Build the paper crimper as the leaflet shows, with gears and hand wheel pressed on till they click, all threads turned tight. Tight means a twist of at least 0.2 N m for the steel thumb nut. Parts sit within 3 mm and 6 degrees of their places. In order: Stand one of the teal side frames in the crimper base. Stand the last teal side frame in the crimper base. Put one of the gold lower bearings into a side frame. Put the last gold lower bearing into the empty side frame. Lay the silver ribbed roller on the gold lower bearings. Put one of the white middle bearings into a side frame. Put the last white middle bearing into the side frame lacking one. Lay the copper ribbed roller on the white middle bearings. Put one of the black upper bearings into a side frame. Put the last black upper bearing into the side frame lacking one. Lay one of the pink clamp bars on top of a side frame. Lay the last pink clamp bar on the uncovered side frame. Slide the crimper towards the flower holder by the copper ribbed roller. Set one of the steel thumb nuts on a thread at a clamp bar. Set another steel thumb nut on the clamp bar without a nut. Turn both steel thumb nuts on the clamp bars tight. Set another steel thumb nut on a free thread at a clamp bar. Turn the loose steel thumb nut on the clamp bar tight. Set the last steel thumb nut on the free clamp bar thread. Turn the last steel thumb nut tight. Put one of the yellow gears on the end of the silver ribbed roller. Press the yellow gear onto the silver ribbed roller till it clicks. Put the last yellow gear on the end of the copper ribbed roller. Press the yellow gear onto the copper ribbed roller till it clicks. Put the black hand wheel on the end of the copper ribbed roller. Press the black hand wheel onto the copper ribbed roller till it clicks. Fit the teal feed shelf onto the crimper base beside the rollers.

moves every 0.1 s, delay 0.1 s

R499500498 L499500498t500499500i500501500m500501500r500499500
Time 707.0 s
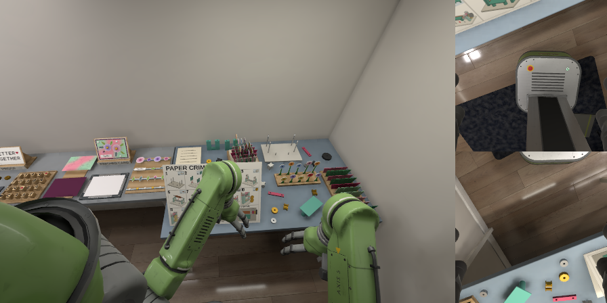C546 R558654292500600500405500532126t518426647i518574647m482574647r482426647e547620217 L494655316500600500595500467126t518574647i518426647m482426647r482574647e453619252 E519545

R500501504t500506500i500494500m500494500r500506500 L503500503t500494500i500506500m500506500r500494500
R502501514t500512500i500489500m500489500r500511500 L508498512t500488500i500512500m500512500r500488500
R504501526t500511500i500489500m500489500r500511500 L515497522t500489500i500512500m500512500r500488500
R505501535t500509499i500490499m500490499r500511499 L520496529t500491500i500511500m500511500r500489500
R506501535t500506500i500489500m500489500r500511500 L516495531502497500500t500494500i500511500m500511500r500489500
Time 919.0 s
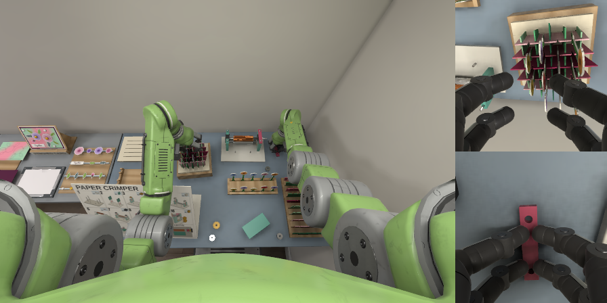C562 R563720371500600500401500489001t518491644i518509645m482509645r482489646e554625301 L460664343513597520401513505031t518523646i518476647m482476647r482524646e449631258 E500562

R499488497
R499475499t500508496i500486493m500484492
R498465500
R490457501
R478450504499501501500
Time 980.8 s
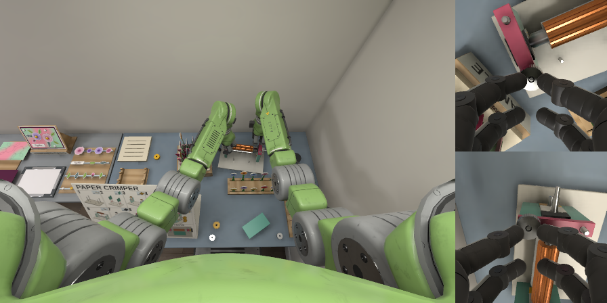C562 R534693368500600500507500400011t518487646i518513647m482513647r482487647e542626291 L493693357500600501580501440008t518513646i518488646m482487647r482513646e465626285 E500562

R504500492500444500500 L501499497499490500500
R506499493500443500500 L504499496500467500500
R507499494500443500500 L505499495500452500500i500496501
R507499495500443500500 L507498496500445500500i500504498
R507500496500444500500 L508499497500443500500i500506497
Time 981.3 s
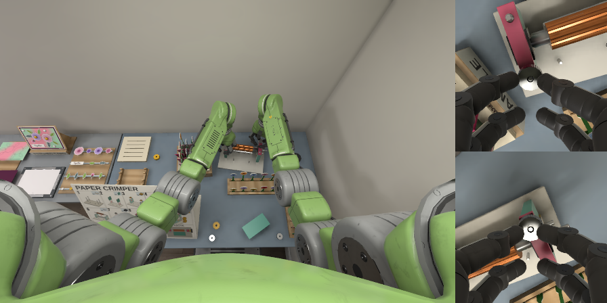C562 R537693363500600500594500465011t518487646i518513647m482513647r482487647e544624286 L494693355500600500596500472015t518513646i518481649m482487647r482513646e465627284 E500562

R507501498500451500500 L509499500500443500500i500505498
R506502500500462500500 L508500502500442500500
R502503500500485500500 L507500503500443500500
R498504499500511500500 L506499504500443500500
R494505499500534500500 L505499506500443500500
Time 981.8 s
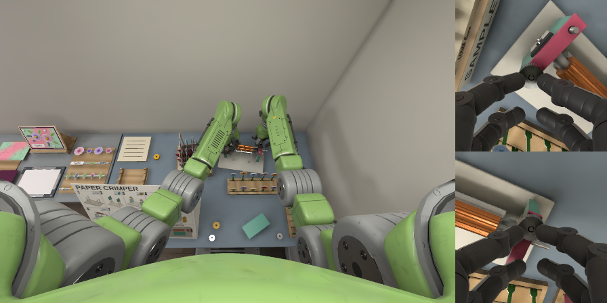C562 R539693364500600500597500524009t518487646i518512645m482513647r482487647e544624286 L499693356500600500573500568010t518513646i518487647m482487647r482513646e467628286 E500562

R491504499499549500500 L504500507500443500500
R490504499499556501500i500503502 L502500508500443500500
R490504500499558501500 L500500508500443500500
R491504501499558500500 L498499508500443500500
R492504503499558500500i500503503 L496499507501443500500
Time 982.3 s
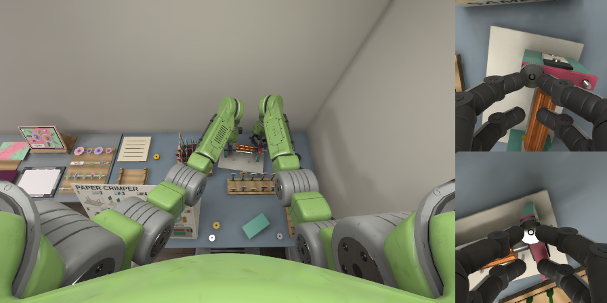C562 R536693365500600501585500447009t518487646i518512645m482513647r482487647e543625287 L500693360500600500488500599010t518513646i518487647m482487647r482513646e469627290 E500562

R494504504499558501500 L494499507501442500500
R495504505500557501500 L492500506500443500500
R497505506500558501500i500504503 L492499504500443500500
R498505506500558501500 L492499502500443500500
R500505506500558501500 L491500501500443500500
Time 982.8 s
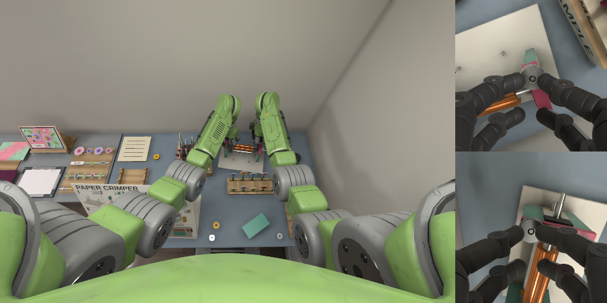C562 R534693369501600501498501400009t518487646i518512646m482513647r482487647e542626291 L497693364500600500408500539010t518513646i518487647m482487647r482513646e468626293 E500562

R502505506500558501500i500505503 L490500500500443500500
R504505505500557501500 L491500498500443500500
R505505504500557501500i500506503 L492501495500443500500
R506505503500558501500 L493500494500443500500
R508505501501558500500i500508504 L494499493500443500500
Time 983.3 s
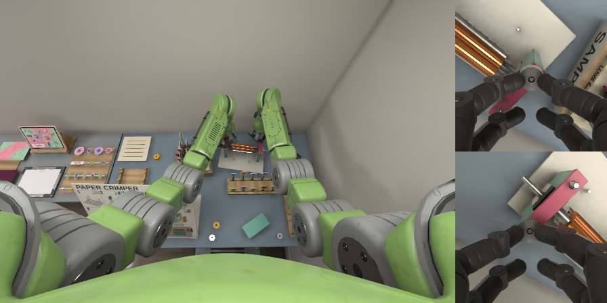C562 R537693372500600499409500459008t518487646i518510646m482513647r482487647e543625296 L493693363500600500426500432010t518513646i518487647m482487647r482513646e466629291 E500562

R509505499501558500500 L496501493500450500500
R509505497500558500500i500509504 L498503494500461500500
R508505496500558500500i500510504 L499504498500486500500
R507505494500558500500 L500504502500514500500
R506505492500558499500i500511504 L502505504500537500500
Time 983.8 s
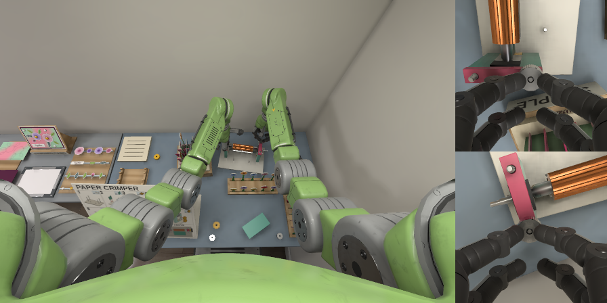C562 R541693372499600500418499558008t518487646i518510646m482513647r482487647e545627295 L492694361500600500477500403008t518513646i518488646m482487647r482513646e465631289 E500562

R505505491500558499500 L504504506500553500500
R503504491500550499500i500512504 L506504505500560501500
R502502492500540500500 L507504504500562501500i500497502
R501501496499516500500i500512504 L508504502500563501500t500501501i500496503
R501499501499488499500 L509504500500563501500
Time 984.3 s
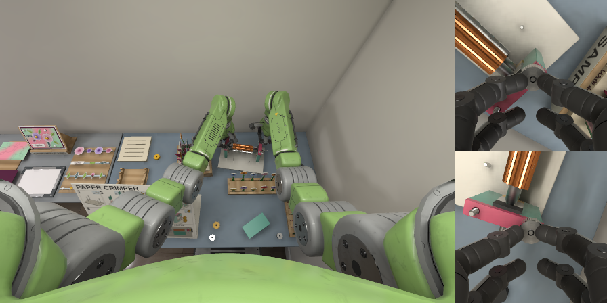C562 R543693369499600501489499599010t518487646i518513647m482513647r482487647e546630291 L494694365500600500407501463007t519513646i518489645m482487647r482513646e467628293 E500562

R499499505500464499500 L509504498500563501500i500495503
R496500507500449499500 L508504496500563501500
R493499507500441500500i500495498 L507504494500563500500i500494503
R492499506500439500500i500491497 L506504492500563500500i500493503
R491499503501439500500 L504505489500563500500i500493503
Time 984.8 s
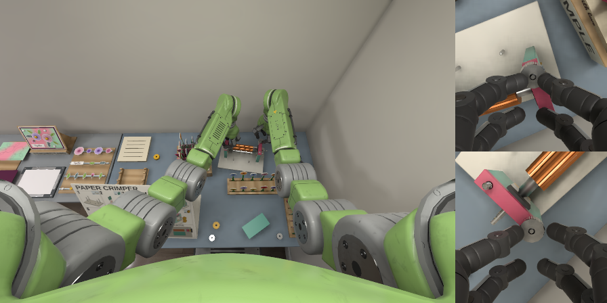C562 R541693371500600500421500562017t518487646i518520649m482513647r482487647e544627294 L499694363500600500426500568008t519513647i518489646m482487647r482513646e469626292 E500562

R490499501501439500500 L502505488500563500500
R490499499500439500500 L500505488500562500500
R490499498500439500500 L498505488500562500500i500493504
R492500497500447500500 L496503489500555500500
R493500497500458500500 L495500492500544500500
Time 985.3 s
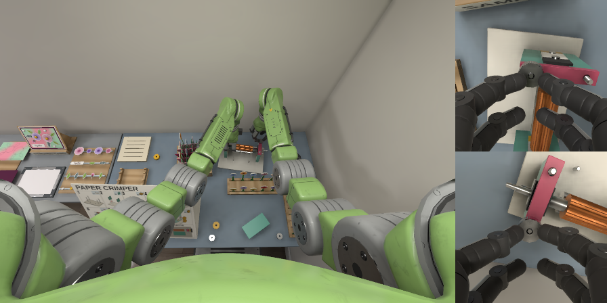C562 R536693372500600500409500458011t518487646i518514647m482513647r482487647e543626295 L500694359500600500527500596010t519513647i518488646m482487647r482513646e468627288 E500562

R495500498500474500500 L496499495500527499500i500493503
R498500498 L498500497500512499500
Li500497500
R500498498501500500500 Li500503498
Li500505498
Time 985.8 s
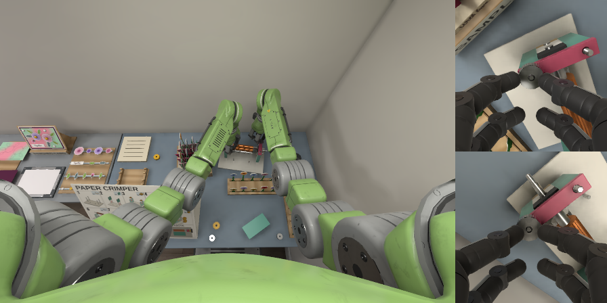C562 R535693371500600500427500432011t518487646i518514647m482513647r482487647e543626293 L500693357500600500557500582015t519513647i518482649m482487647r482513646e468628286 E500562

Li500504498
hold
R499499499500490500500 L499501501500493500500
R498499497500477499500 L499503503500484500500
R497499494500461499500 L499503501500493500500
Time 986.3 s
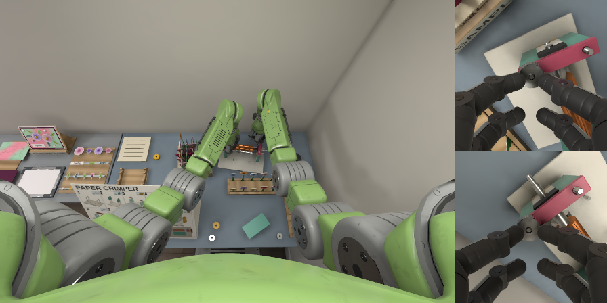C562 R535693371500600500434500425011t518487646i518514647m482513647r482487647e542626293 L500694357500600500551500586011t519513647i518486647m482487647r482513646e468627287 E500562

R497499491500448500500 L498503497501513500500
R498499491500441500500e500496495 L496503495501533500500t500499499i500502500
R499500490500439500500 L494503494500547500500
R501500491500439500500 L492503495500554500500
R504500491500439500500 L491503496500555500500i500503500
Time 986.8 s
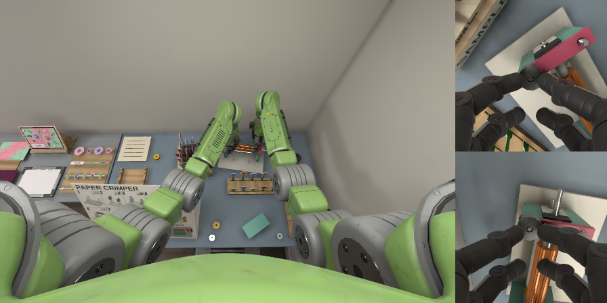C562 R534693367500600500526500404011t518487646i518514647m482513647r482487647e542625290 L498694357500600500583500555011t519513646i518486646m482487647r482513646e466628286 E500562

R506500492500439500500 L491502498500555500500
R507500494500439500500 L491502499500555500500i500503501
R508499496500439499500 L491502501500555500500
R509500497500439499500 L491502502499555500500
R508501498500447500500 L493501503499549500500
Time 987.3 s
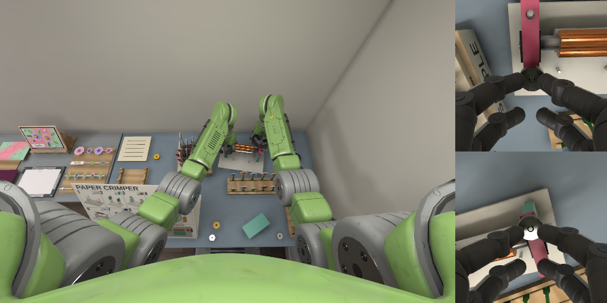C562 R538693364500600500598500481011t518487646i518514647m482513647r482487647e544624287 L494694356500600501592501461009t518513646i518487647m482487647r482513646e465627285 E500562

R506502500500459500500 L495500502499538500500t500500501
R502503500500483500500 L499498500500515500500
R498504499500510500500 L502497497500489500500
R494504498499534500500 L504497496500466500500i500500499
R491504498499549500500 L506498495500452500500i500500499
